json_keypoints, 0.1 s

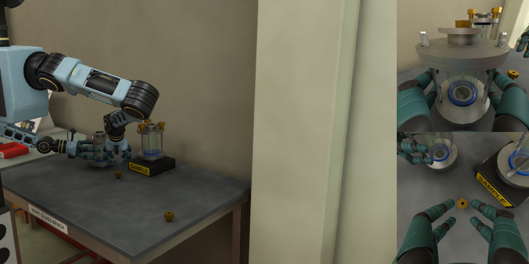R 378 -178 96, 38 36 -85, 64 -77 -3, 27, tips 19 -22 131, 19 22 131, -19 21 131, -19 -21 131. L 469 22 74, 62 -76 -17, -78 -63 0, 84, tips 19 50 131, 19 -51 132, -19 -51 132, -19 50 132. Base. Camera -738 -1191 617, 84 48 -27, 50 -87 0
{"right": {"points": [331.8, -221.2, 197.9, 362.9, -160.4, 96.4, 392.9, -196.4, 94.9], "thumb": [19.0, -21.6, 130.7], "index": [18.6, 21.5, 130.6], "middle": [-18.6, 21.4, 130.8], "ring": [-18.6, -21.3, 131.2]}, "left": {"points": [394.8, 113.5, 94.8, 428.8, -11.1, 74.1, 509.9, 54.8, 74.1], "thumb": [18.5, 49.6, 131.5], "index": [18.6, -51.1, 131.7], "middle": [-18.6, -51.1, 132.1], "ring": [-18.6, 49.9, 132.0]}, "base": [0.0, 0.0, 0.000]}

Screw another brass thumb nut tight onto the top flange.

{"right": {"points": [326.3, -225.2, 183.6, 356.6, -164.6, 81.8, 389.8, -197.5, 82.9], "thumb": [19.1, -22.5, 130.6], "index": [18.6, 22.0, 130.6], "ring": [-18.6, -21.5, 131.2]}, "left": {"points": [394.7, 113.6, 95.1, 434.4, -6.4, 74.3, 503.8, 49.9, 74.1], "thumb": [18.5, 28.4, 132.2], "index": [18.6, -20.6, 130.5], "middle": [-18.6, -21.4, 130.9], "ring": [-18.6, 23.9, 131.2]}, "base": [-0.1, 0.0, 0.000]}
